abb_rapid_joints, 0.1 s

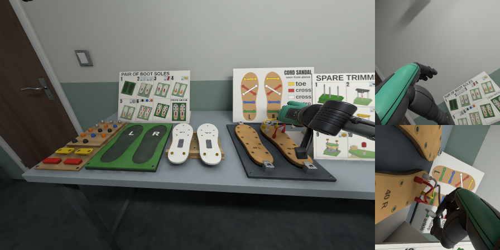R joints 106 66 -83 106 28 -60 -6, 693 -365 103, 53 -75 -40, 81 59 -4, 0, tips 18 37 107, 19 52 108, 6 45 63, -10 43 56, -22 42 51. L joints 148 66 -64 118 67 -84 49, 474 236 454, 76 1 -66, -66 0 -76, 96, tips 15 12 123, 21 -106 124, 4 -106 125, -13 -107 122, -28 -104 102. Torso joints 118. Base. Head 5 10. Camera 232 8 325, 88 8 -47, 8 -100 -3
T_ROB_R: MoveAbsJ [106.1,65.8,-83.1,106.2,28.2,-60.3,-6.3], vmax, fine, tool0;
T_ROB_R: g_MoveTo 0.0;
T_ROB_R: Set_thumb [18.0,36.8,106.9];
T_ROB_R: Set_index [19.0,52.0,108.2];
T_ROB_R: Set_middle [6.4,45.0,62.7];
T_ROB_R: Set_ring [-10.0,43.3,55.8];
T_ROB_R: Set_little [-21.9,42.0,51.0];
T_ROB_L: MoveAbsJ [148.3,65.7,-63.9,117.6,66.9,-84.2,49.0], vmax, fine, tool0;
T_ROB_L: g_MoveTo 96.0;
T_ROB_L: Set_thumb [15.1,12.0,123.1];
T_ROB_L: Set_index [21.1,-105.7,124.2];
T_ROB_L: Set_middle [4.0,-106.2,125.3];
T_ROB_L: Set_ring [-12.5,-106.9,121.5];
T_ROB_L: Set_little [-28.1,-104.4,102.2];
Set_torso [118.3];
Set_base [0.0,0.0,0.0];
Set_head [4.9,10.5];

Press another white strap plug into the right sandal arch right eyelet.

T_ROB_R: MoveAbsJ [106.5,65.6,-86.3,106.0,26.9,-59.2,-8.0], vmax, fine, tool0;
T_ROB_R: Set_thumb [19.0,47.3,101.2];
T_ROB_R: Set_index [21.2,42.7,102.7];
T_ROB_R: Set_middle [6.4,44.3,63.3];
T_ROB_R: Set_ring [-10.4,42.9,55.8];
T_ROB_R: Set_little [-21.3,41.2,51.3];
Set_head [4.7,10.5];
